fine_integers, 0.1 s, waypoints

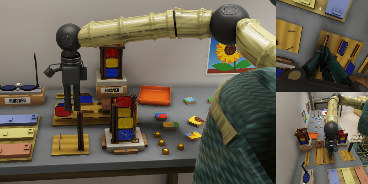R 701 379 866, 0 0 -100, 100 -4 0, 3. Base. Camera -481 383 1426, 90 -17 -40, -17 -98 3
70142,37865,86620,-22663,-21719,53,260,0,0,0

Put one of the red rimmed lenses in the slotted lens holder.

70152,37842,85928,-22540,-21816,121,0,69,3,2
